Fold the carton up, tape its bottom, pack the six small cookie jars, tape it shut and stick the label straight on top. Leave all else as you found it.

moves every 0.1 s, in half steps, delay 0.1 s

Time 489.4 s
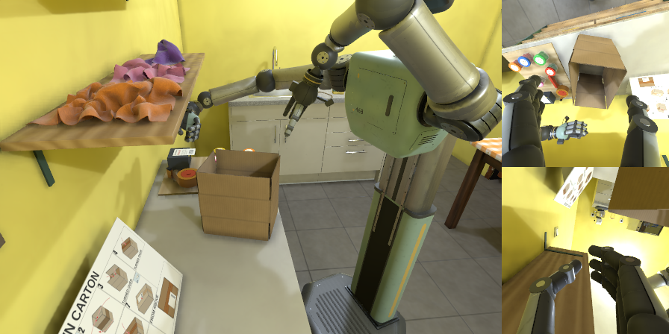C531 R432603490509503400596526509011t500485645i523514647m500514647r477514647e511574568 L527589476463593508481501402126t500575645i523426647m500426647r477426646e557500400

R503460499e496462492 L505460497e497464503
R503464499e494464492 L505464497e495464503
R505472497e495470490 L503474499e494470504
R505480497e494480492 L503482499e495480503
L503492499
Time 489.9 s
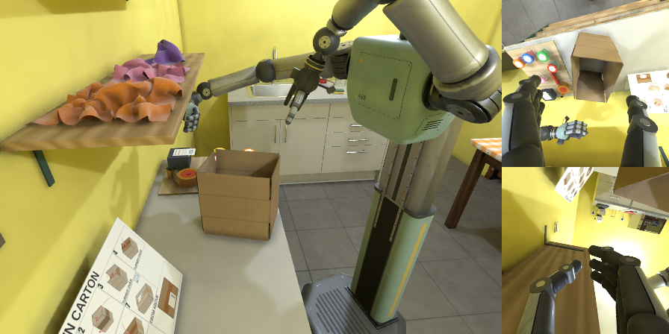C531 R432593490509503400596526509011t500485645i523514647m500514647r477514647e511564567 L527580476463593508481501402126t500575645i523426647m500426647r477426646e557489401

hold
hold
hold
R504494499
hold
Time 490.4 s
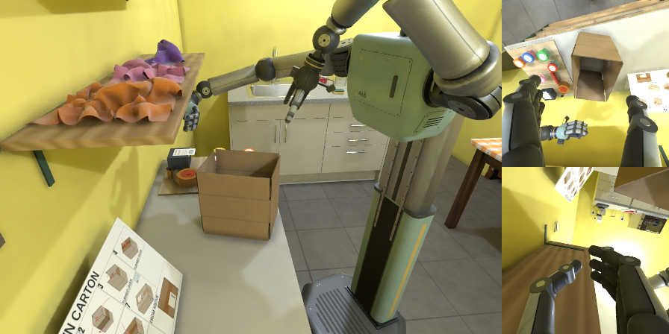C531 R432592490509503400596526509011t500485645i523514647m500514647r477514647e511563567 L527579476463593508481501402126t500575645i523426647m500426647r477426646e556488401

B499497500
B497489501
B494479502
B491469503
B488461503
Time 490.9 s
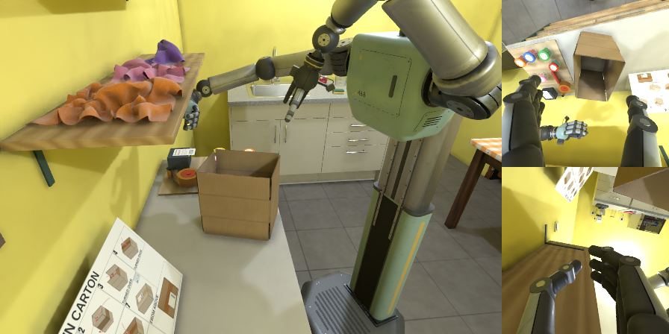C531 R432592493509503400596526510011t500485645i523514647m500514647r477514647e510563572 L526579479463593509481502402126t500575645i523426647m500426647r477426646e556488406

B486455503
L503498503 B485449503
B485446504
B485447505
B484448504
